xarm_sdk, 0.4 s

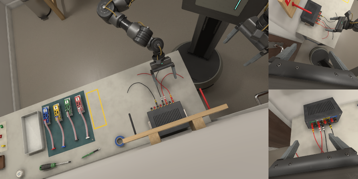R 516 -89 126, 52 55 -65, 72 -69 0, 103. L 374 146 383, 34 -22 -91, -53 -85 0, 110. Camera 792 33 1020, -16 -27 -95, -47 87 -17
right.set_servo_cartesian([515.5, -89.2, 125.6, 179.9, -49.1, 46.3])
right.set_gripper_position(794)
left.set_servo_cartesian([373.7, 146.1, 383.4, 179.9, -23.9, -32.2])
left.set_gripper_position(850)

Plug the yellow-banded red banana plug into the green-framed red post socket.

right.set_servo_cartesian([511.9, -93.3, 131.7, 179.9, -48.9, 46.4])
right.set_gripper_position(850)
left.set_servo_cartesian([374.0, 147.1, 383.3, 179.9, -23.9, -32.2])
